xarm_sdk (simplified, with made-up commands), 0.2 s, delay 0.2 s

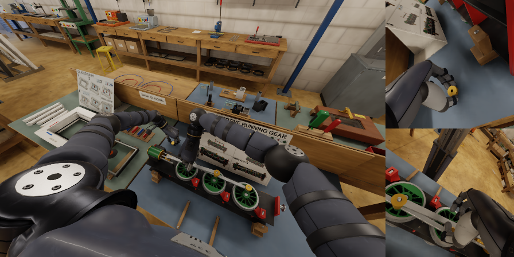R 363 155 179, 1 -5 -100, -100 -4 -1, 13, tips 17 27 106, 17 67 108, 6 43 74, -10 40 66, -21 39 60. L 517 381 15, 0 0 -100, -10 100 0, 17, tips 15 -28 124, 24 -59 125, 6 -60 125, -10 -40 60, -21 -40 55. Base. Camera 120 36 720, 60 30 -74, 45 -89 0
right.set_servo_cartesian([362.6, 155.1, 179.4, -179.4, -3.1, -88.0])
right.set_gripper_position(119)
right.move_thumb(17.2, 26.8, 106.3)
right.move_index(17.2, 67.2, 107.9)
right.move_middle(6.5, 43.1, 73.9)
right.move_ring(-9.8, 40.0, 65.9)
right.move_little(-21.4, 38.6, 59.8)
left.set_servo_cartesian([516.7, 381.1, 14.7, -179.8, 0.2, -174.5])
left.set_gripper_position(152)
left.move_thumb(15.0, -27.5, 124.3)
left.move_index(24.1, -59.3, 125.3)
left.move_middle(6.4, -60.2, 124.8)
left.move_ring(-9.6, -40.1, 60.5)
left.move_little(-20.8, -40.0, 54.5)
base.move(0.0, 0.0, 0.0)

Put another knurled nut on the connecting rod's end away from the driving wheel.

right.set_servo_cartesian([362.7, 155.2, 262.1, -179.9, -0.4, -88.0])
right.set_gripper_position(120)
right.move_thumb(17.2, 26.7, 106.3)
right.move_index(17.0, 67.2, 107.8)
right.move_middle(6.5, 43.1, 74.0)
right.move_ring(-9.9, 40.0, 65.8)
right.move_little(-21.2, 38.6, 59.9)
left.set_servo_cartesian([516.5, 379.8, 12.5, -179.7, 0.1, -174.6])
left.set_gripper_position(20)
left.move_thumb(16.3, -46.6, 118.6)
left.move_index(22.4, -50.7, 122.2)
left.move_middle(6.0, -53.1, 121.9)
left.move_ring(-9.6, -41.0, 56.6)
left.move_little(-21.1, -40.9, 51.8)
